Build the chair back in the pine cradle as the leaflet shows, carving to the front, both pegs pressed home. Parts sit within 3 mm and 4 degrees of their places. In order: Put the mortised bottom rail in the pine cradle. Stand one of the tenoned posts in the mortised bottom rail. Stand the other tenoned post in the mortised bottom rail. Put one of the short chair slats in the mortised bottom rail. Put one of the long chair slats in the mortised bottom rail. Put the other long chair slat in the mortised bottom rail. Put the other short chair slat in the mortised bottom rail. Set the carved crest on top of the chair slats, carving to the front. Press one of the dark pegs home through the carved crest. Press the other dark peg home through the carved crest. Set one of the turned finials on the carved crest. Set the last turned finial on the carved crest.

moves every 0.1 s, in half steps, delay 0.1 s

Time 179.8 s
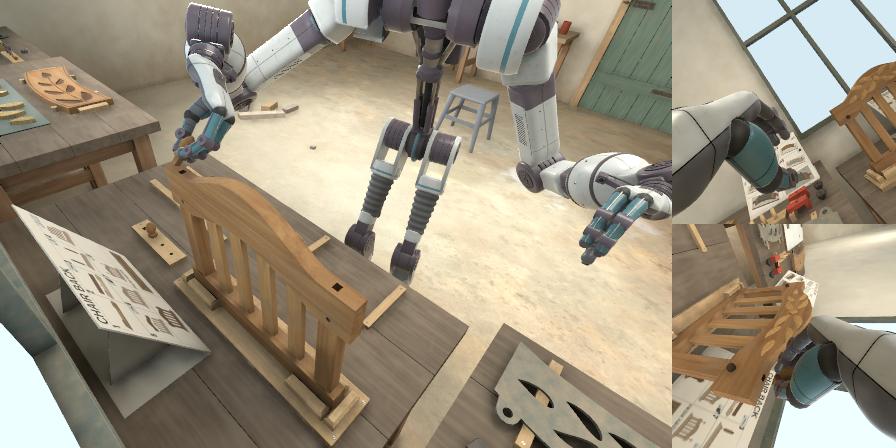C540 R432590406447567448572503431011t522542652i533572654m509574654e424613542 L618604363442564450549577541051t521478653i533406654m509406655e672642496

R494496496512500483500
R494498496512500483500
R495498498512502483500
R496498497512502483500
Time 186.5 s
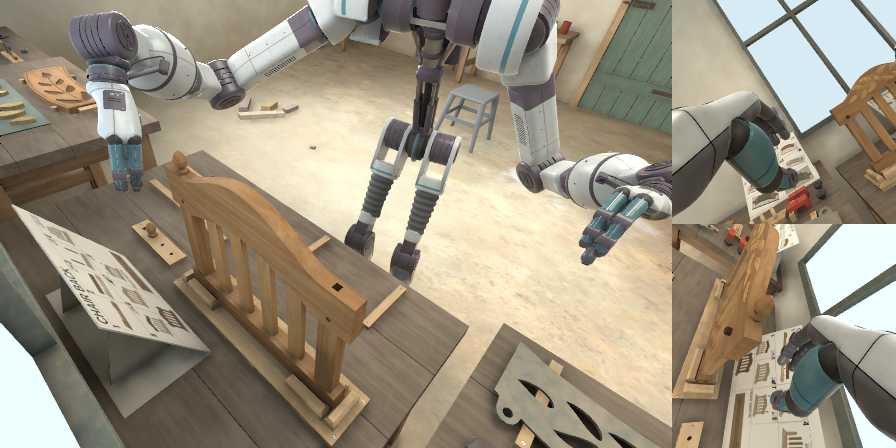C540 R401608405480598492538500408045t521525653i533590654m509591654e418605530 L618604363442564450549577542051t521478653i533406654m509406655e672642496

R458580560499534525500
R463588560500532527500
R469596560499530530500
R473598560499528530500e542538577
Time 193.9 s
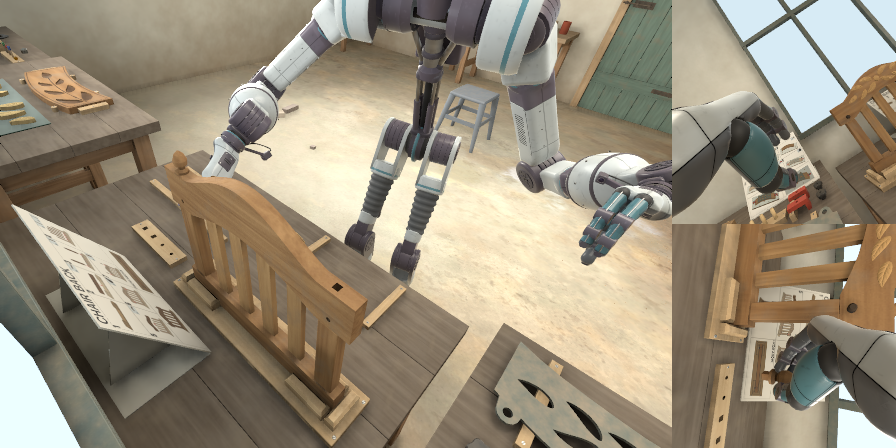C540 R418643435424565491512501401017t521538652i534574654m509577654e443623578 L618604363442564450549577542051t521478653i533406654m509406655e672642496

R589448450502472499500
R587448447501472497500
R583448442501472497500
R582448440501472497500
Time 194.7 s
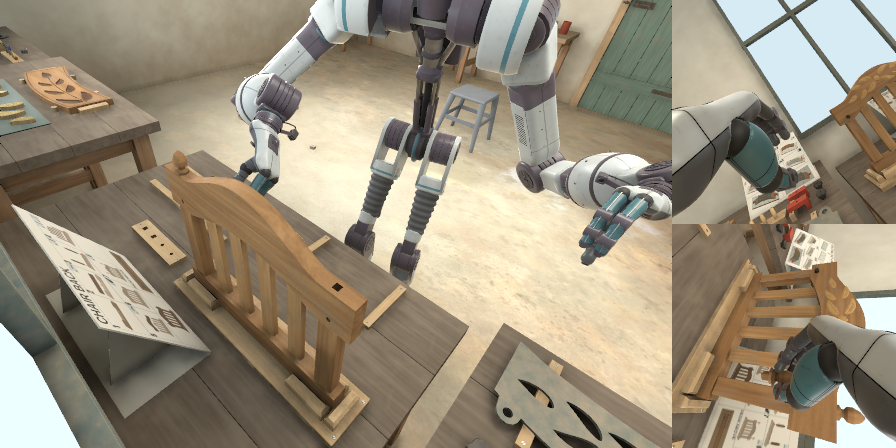C540 R452622412433565463549502413017t521538652i534574654m509577654e436625554 L618604363442564450549577542051t521478653i533406654m509406655e672642496

R579450433501472497500
R579450433499472498500
R577448434499470498500
R576448432499470498500
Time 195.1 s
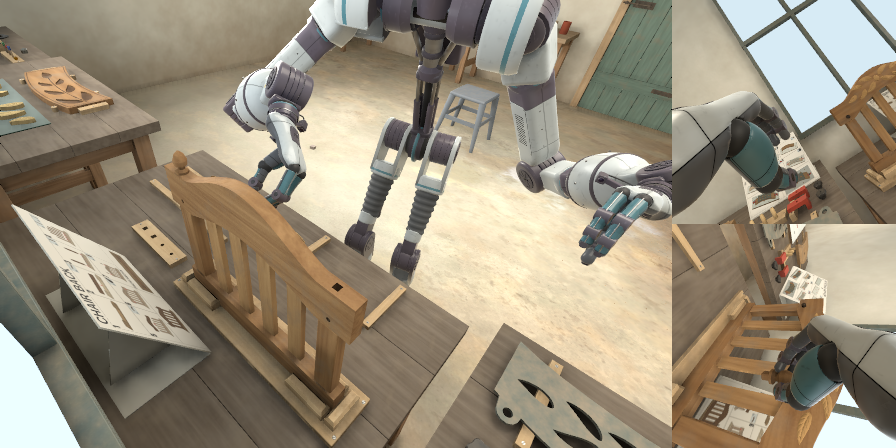C540 R469612398442565452565502424017t521538652i534574654m509577654e434625534 L618604363442564450549577542051t521478653i533406654m509406655e672642496

R572450429501470497500
R571452426501470497500
R565450422501470497500e509478395
R561448419499472498500e514476396
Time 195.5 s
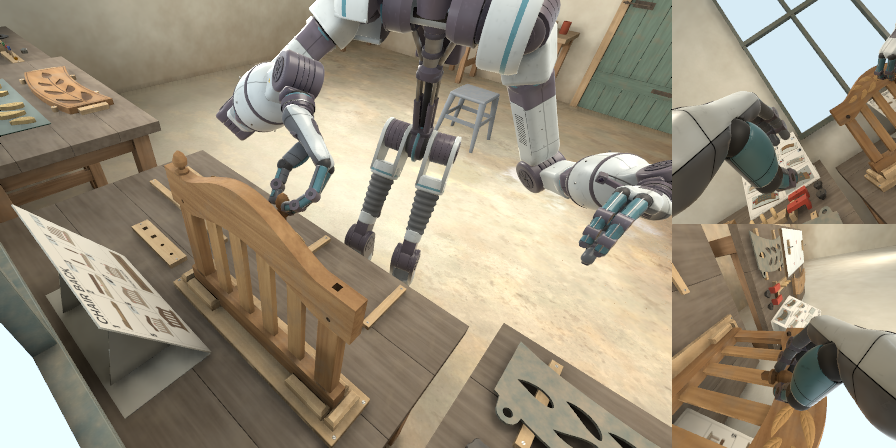C540 R484602384453566441579502439017t521538652i534574654m509577654e434622514 L618604363442564450549577542051t521478653i533406654m509406655e672642496

R554448414499472498500e515470397
R548448410499474498500
R540450407499474498500
R536450405499474498500
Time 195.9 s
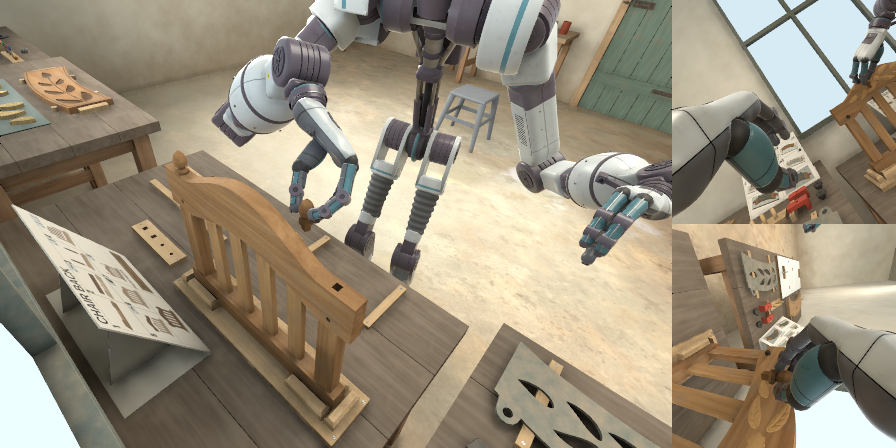C540 R495591367465566434589502455017t521538652i534574654m509577654e437616493 L618604363442564450549577542051t521478653i533406654m509406655e672642496

R528448402499474498500
R524450402500476500500
R522464407500478500500
R523480418499480498500
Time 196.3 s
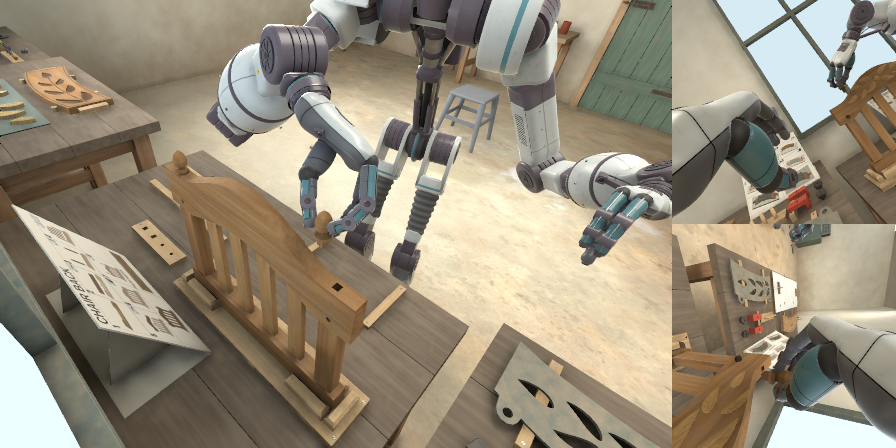C540 R502581347476566429596503471017t521538652i534574654m509577654e441605474 L618604363442564450549577542051t521478653i533406654m509406655e672642496

R519512442499486498500
R515536466499490498500m499492497
R507544488
R501532497t500508498i499497499m500494498
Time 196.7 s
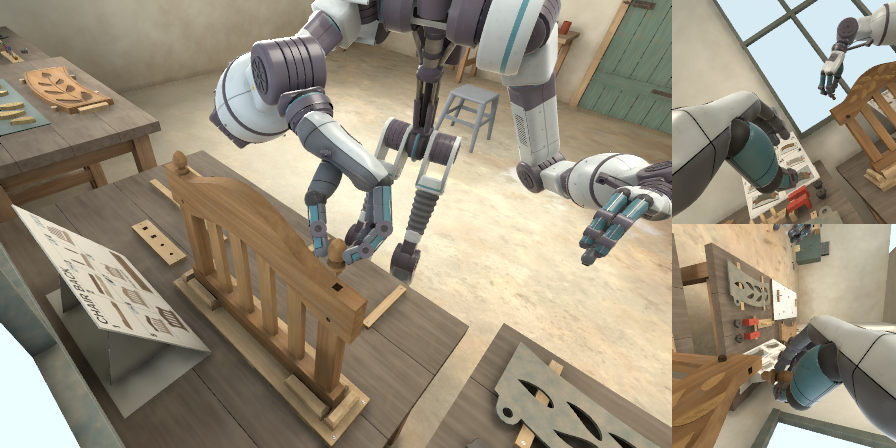C540 R506585336484567427598502480017t521538652i534574654m509577654e445601465 L618604363442564450549577542051t521478653i533406654m509406655e672642496

R500514500
hold
hold
hold
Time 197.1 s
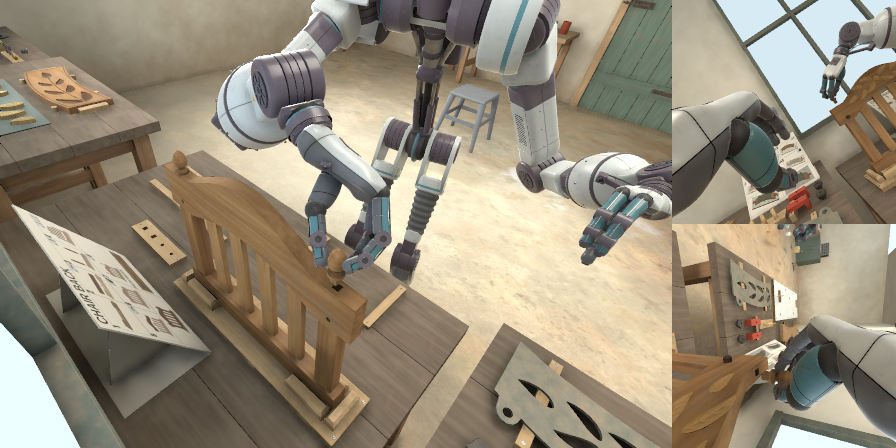C540 R506587336484566427598502480018t521538653i534574654m509577654e446603467 L618604363442564450549577541051t521478653i533406654m509406655e672642496

hold
R501506502501500502500
R503510501502498504500
R505512502
R504510500503498501500
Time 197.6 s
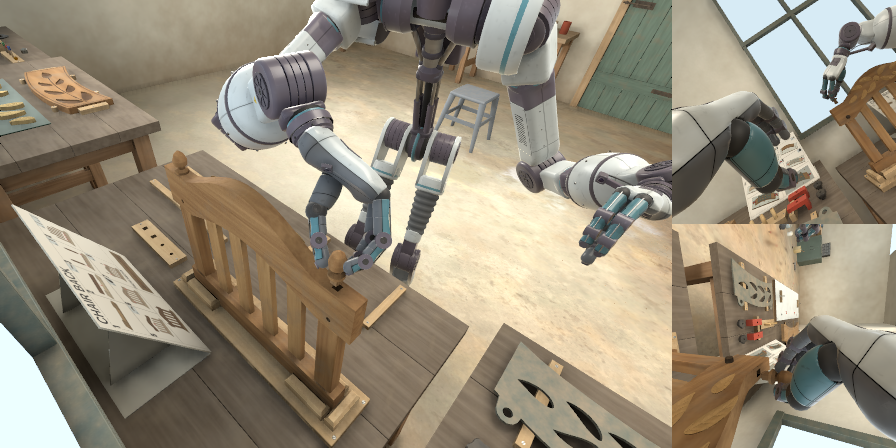C540 R507588336484567427598503481018t521538653i534574654m509577654e446603467 L618604363442564450549577542051t521478653i533406654m509406655e672642496

hold
hold
hold
R501502502
R503506501
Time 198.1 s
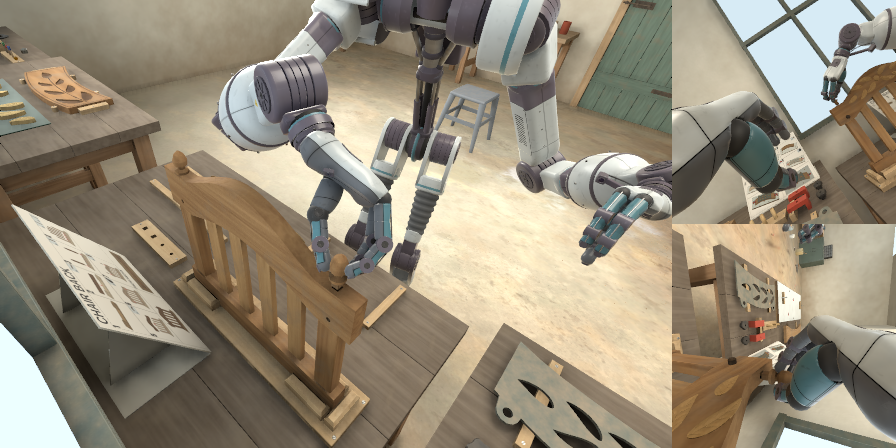C540 R507590336484567428598504482018t521538653i534574654m509577654e446603466 L618604363442564450549577542051t521478653i533406654m509406655e672642496

R502508499
R500510500
R500510500
R500512500e506510504
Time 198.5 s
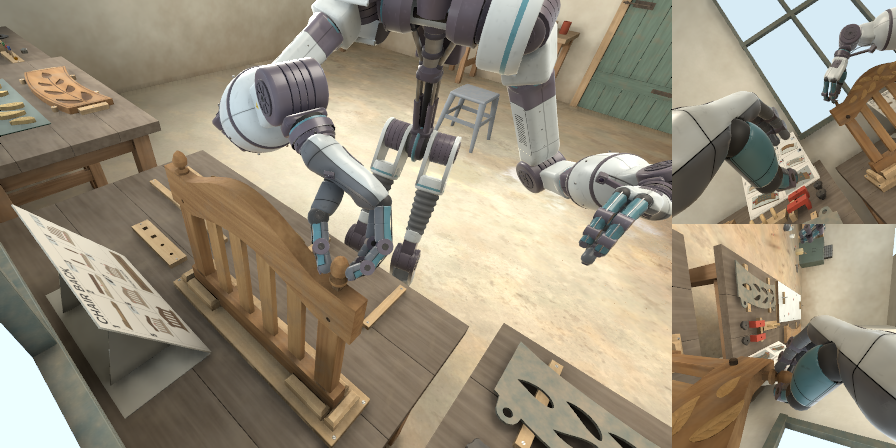C540 R507591336484567428598504482018t521538653i534574654m509577654e446604467 L618604363442564450549577542051t521478653i533406654m509406655e672642496

R500512500e506510504
R501514502e504510505
R500512500
R500510500
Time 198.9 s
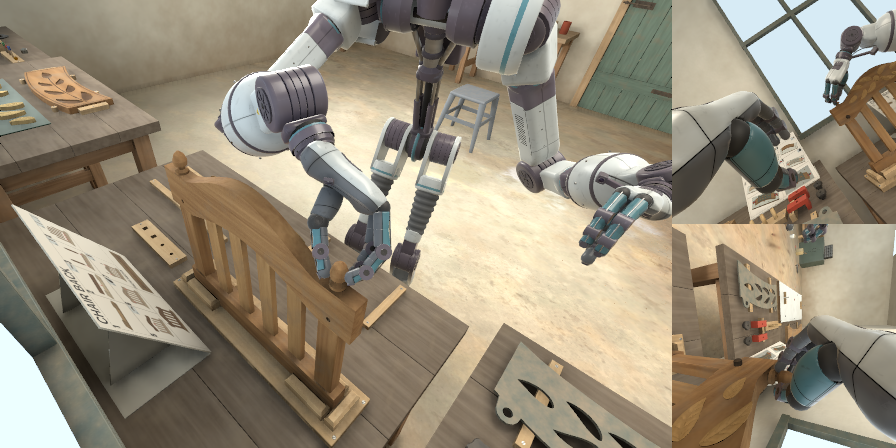C540 R507594337484568428598503482018t521538653i534574654m509577654e447606468 L618604363442564450549577542051t521478653i533406654m509406655e672642496

R500506500
hold
hold
Rt500510498m499493497
Rt500512497i499495498m499492496
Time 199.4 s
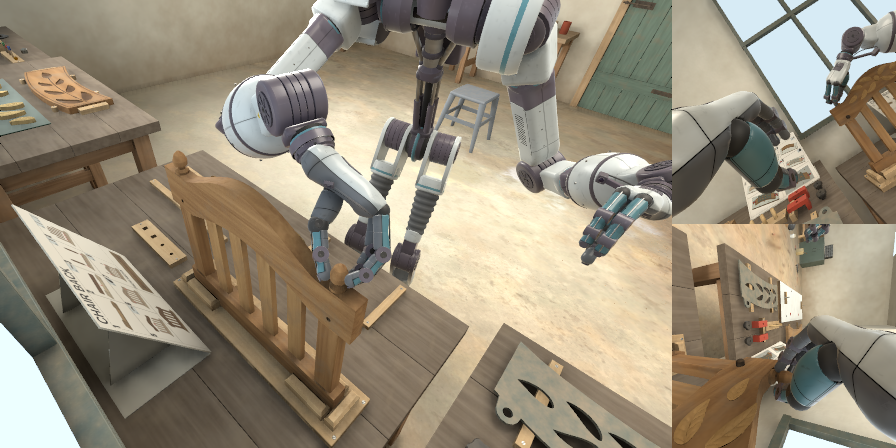C540 R507595337484567428598503482018t521538653i533574654m509577654e447607468 L618604364442564450549577541051t521478653i533406654m509406655e672642496

Rt500506498i500498499m500496498
R498502501t501500500i500501500m501500500
R498500501t500499500m501501500
Rt500499500i500501500m500501500
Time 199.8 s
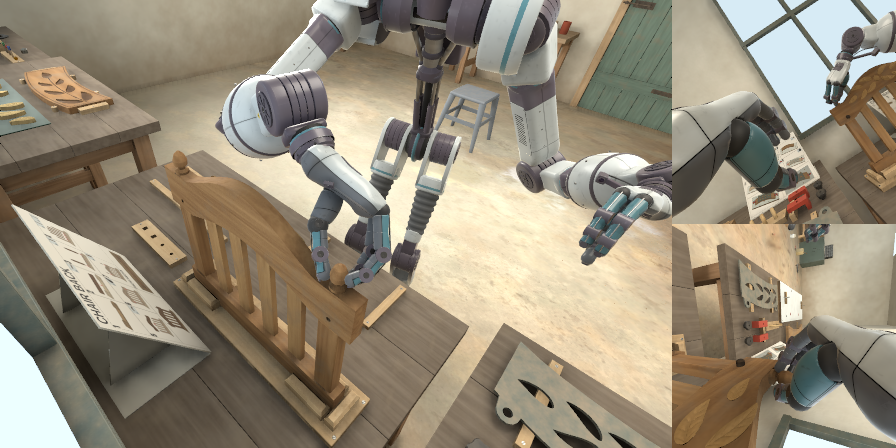C540 R507595337484567428598503482019t521537653i534575654m509578654e447607468 L618604363442564450549577542051t521478653i533406654m509406655e672642496

R498500501t500499500i500501500m500501500
Rt500499500i500502500m500501500
R501492506t500495500i500506500m500505500
R502478514t500492500i500514500m500510500
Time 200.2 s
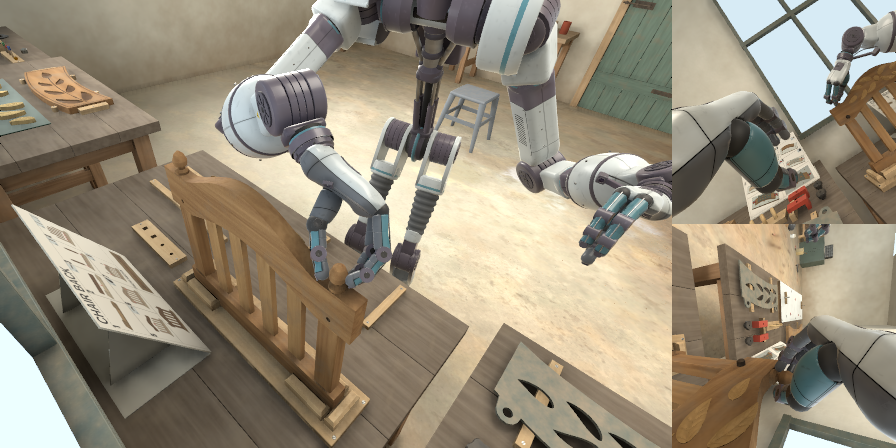C540 R507595337484567428598503482022t521535653i533576654m509580654e447607468 L618604363442564450549577542051t521478653i533406654m509406655e672642496

R505466533t500491500i500513500m500511500
R510464562m500507500
R513472587t501500500i500500501m500500501
R517480603t501498500i500501500m500501500
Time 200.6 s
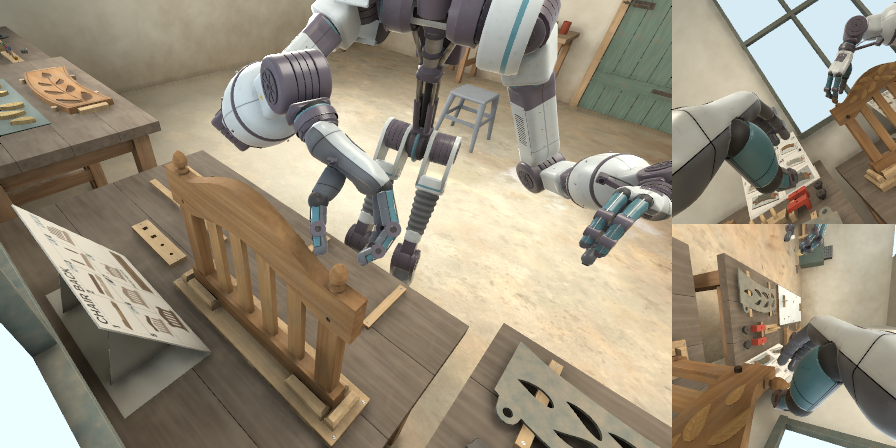C540 R509589346484567428598504482043t521527653i534590654m509590654e445606470 L618604363442564450549577542051t521478653i533406654m509406655e672642496

R516488608500500500500t501495500i500505500m500505500
R517488609t500491501i500509500m500509500
R516488608t500489500i500511500m500511500e477516553
R517486603t500490500i500509500m500509500e481514549
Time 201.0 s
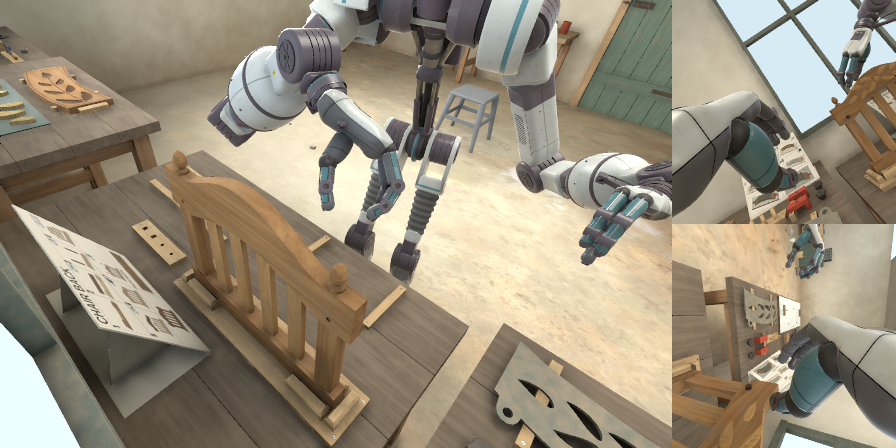C540 R511586367484567427598503481055t521521653i534596654m509596654e439609481 L618604363442564450549577541051t521478653i533406654m509406655e672642496

R515492591i500506500
R512498574503498501500
R507504556
R505504538
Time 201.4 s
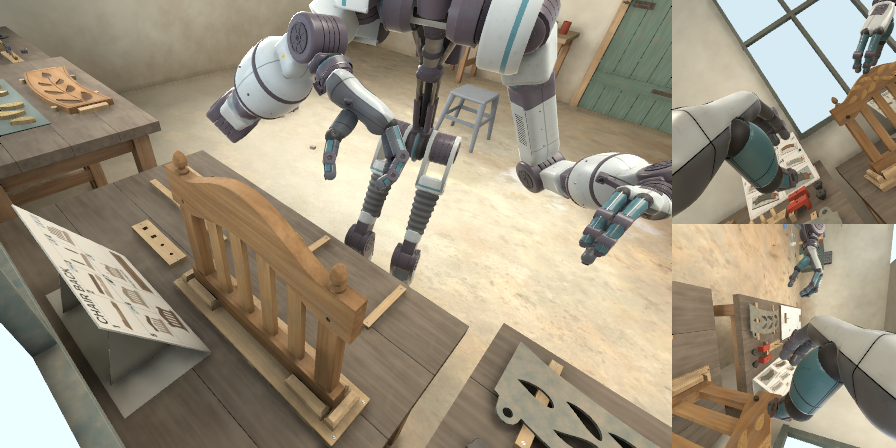C540 R514585385484567427598504482070t521513653i534603654m509603654e435612491 L618604364442564450549577541051t521478653i533406654m509406655e672642496

R503504521
R502502508
hold
hold
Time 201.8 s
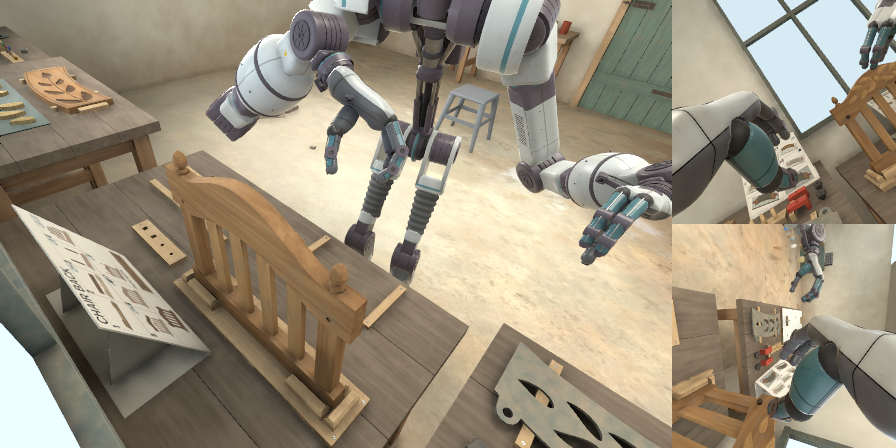C540 R514585389484567428598504482070t521513653i534603654m509603654e434612494 L618604363442564450549577541051t521478653i533406654m509406655e672642496

hold
hold
hold
hold
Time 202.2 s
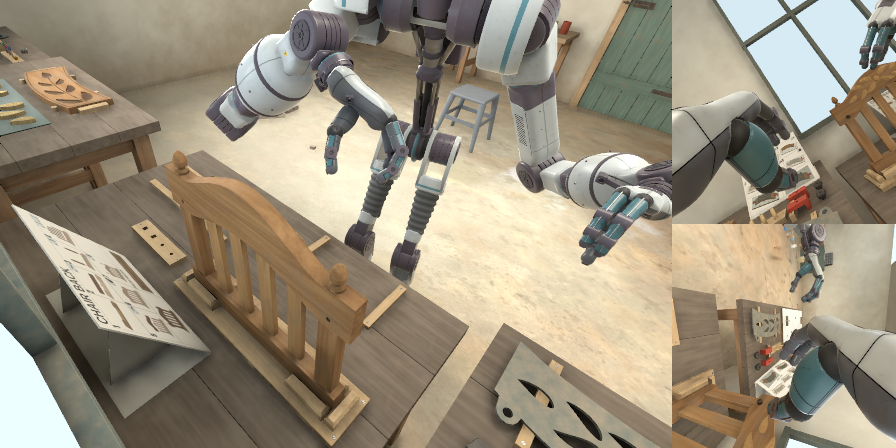C540 R514585388484567428598504482070t521513653i534603654m509603654e434612494 L618604363442564450549577542051t521478653i533406654m509406655e672642496

hold
hold
hold
hold
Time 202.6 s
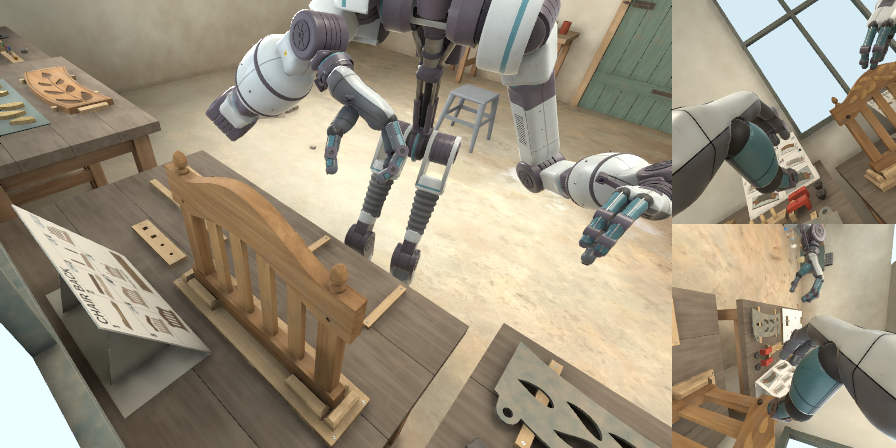C540 R514585388484567428598504482070t521513653i534603654m509603654e434612494 L618604363442564450549577542051t521478653i533406654m509406655e672642496

done
